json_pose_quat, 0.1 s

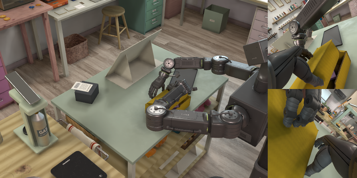R 605 -5 858, -7 7 -100, 5 100 7, 77, tips 13 -4 104, 17 85 105, 4 86 105, -10 86 102, -23 85 87. L 490 -9 926, 11 -17 -98, -84 50 -18, 71, tips 12 3 104, 17 -80 106, 4 -81 105, -10 -81 102, -24 -82 89. Base. Camera -224 1139 2027, 52 -58 -62, -74 -68 1
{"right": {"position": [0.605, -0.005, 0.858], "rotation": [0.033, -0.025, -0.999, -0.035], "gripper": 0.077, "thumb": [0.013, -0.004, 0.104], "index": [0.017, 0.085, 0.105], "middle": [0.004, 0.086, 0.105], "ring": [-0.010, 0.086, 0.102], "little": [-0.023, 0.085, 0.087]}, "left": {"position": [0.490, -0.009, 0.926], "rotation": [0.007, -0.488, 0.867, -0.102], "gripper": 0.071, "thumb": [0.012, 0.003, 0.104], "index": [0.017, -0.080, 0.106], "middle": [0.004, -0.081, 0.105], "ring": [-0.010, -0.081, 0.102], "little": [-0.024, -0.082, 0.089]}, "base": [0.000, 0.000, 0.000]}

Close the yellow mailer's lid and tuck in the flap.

{"right": {"position": [0.604, -0.004, 0.858], "rotation": [0.032, -0.024, -0.999, -0.035], "gripper": 0.076, "thumb": [0.017, -0.003, 0.104], "index": [0.020, 0.085, 0.105], "little": [-0.023, 0.085, 0.088]}, "left": {"position": [0.491, -0.009, 0.926], "rotation": [0.010, -0.487, 0.867, -0.105], "gripper": 0.055, "thumb": [0.009, -0.009, 0.106], "index": [0.018, -0.081, 0.106]}}
